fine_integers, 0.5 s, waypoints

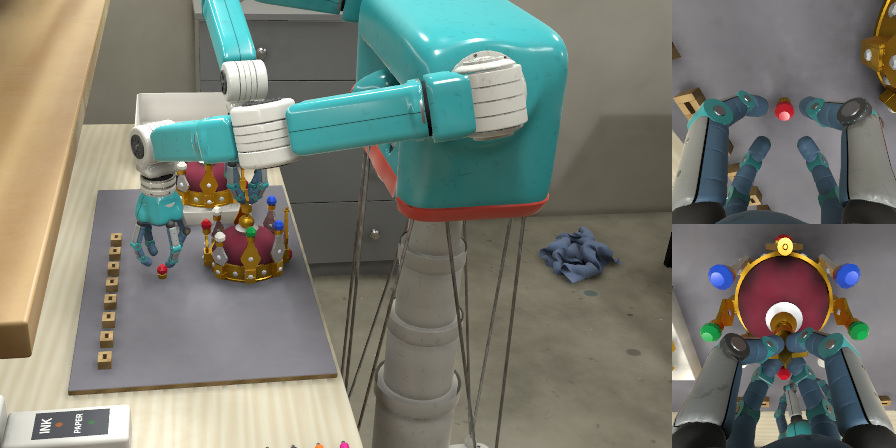R 339 -65 149, -2 1 -100, 72 70 -1, 4, tips 0 -9 122, 11 0 122, 0 8 122, -9 0 122. L 492 -31 55, 0 1 -100, -87 -50 0, 39, tips 0 26 123, 26 0 123, 0 -26 123, -26 0 123. Base. Camera 485 1355 819, -19 -87 -45, -98 19 5
33932,-6467,14943,-12133,-28755,-48,391,0,-935,12171,1144,0,12194,0,796,12248,-917,0,12157,49231,-3138,5526,-27147,15714,44,3854,0,2578,12328,2622,0,12324,0,-2616,12333,-2613,0,12301,0,0,0

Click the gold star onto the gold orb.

33900,-6420,13180,-12141,-28757,-41,0,0,1266,10570,-1952,0,9586,0,-2421,9332,2083,-100,9656,49207,-3143,5539,-27146,15714,43,3837,0,2613,12287,2672,0,12310,0,-2654,12319,-2656,0,12317,-15,0,0
